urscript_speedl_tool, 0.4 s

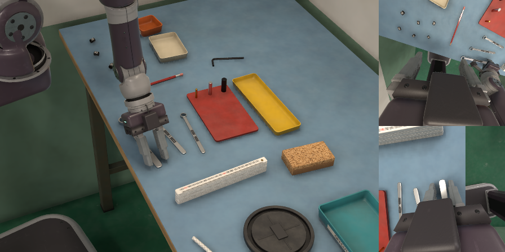R -73 1052 1071, 26 87 -43, -85 0 -52, 33. L -166 832 1397, 0 100 0, 55 0 -83, 94. Camera 1069, 0 66 75, 100 -1 0

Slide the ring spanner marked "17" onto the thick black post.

speedl(in_tool([-0.002, 0.001, -0.001, 0.00, 0.00, 0.00]), a=5) # right
rq_move(255) # right
speedl(in_tool([0.000, 0.000, 0.000, 0.00, 0.00, 0.00]), a=5) # left
rq_move(0) # left
